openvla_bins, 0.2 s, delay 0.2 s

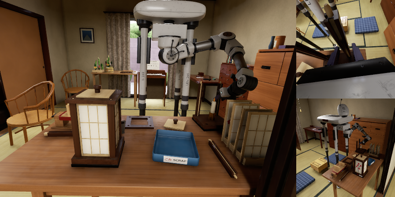R 423 2 933, -16 34 93, 98 -2 17, 38. Base. Camera 386, 3 -96 -27

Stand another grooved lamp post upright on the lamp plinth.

125 107 113 124 137 130 89 128 128 128
